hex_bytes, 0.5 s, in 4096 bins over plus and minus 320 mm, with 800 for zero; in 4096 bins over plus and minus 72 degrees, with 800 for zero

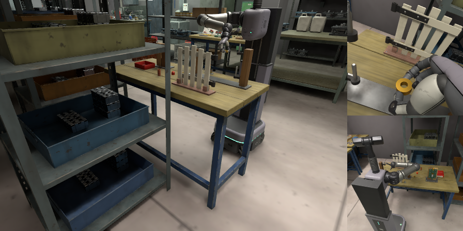R 365 284 1491, 29 87 -40, -81 0 -59, 12, tips 14 20 90, 15 51 92, 6 37 55, -9 36 48. Base. Camera 1273, 0 46 89, 100 -1 0

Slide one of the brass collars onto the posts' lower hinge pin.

801806804800800800E848008008008008008008008008008008008009A255794B
